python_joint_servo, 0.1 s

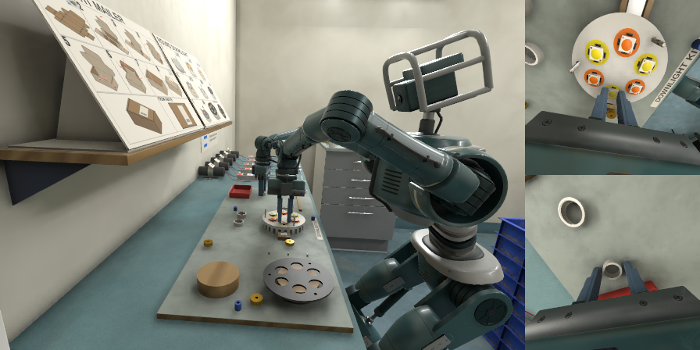R joints 108 49 -114 87 -78 80 -138, 514 -299 29, 0 -1 -100, 13 99 -1, 41. L joints 120 9 -120 95 -64 77 -17, 425 41 55, 0 20 -98, -100 0 0, 17. Torso joints 251. Base. Camera 455 828 392, 5 -97 -25, -100 -6 3
right.servo_j([1.879, 0.853, -1.994, 1.523, -1.365, 1.399, -2.403])
right.gripper.move(0.041)
left.servo_j([2.097, 0.154, -2.092, 1.667, -1.109, 1.336, -0.292])
left.gripper.move(0.017)
torso.move(0.251)
base.move(0.000, 0.000, 0.000)

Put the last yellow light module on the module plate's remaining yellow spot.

right.servo_j([1.880, 0.854, -1.993, 1.524, -1.365, 1.399, -2.403])
right.gripper.move(0.029)
left.servo_j([2.099, 0.155, -2.091, 1.667, -1.108, 1.338, -0.292])
left.gripper.move(0.031)
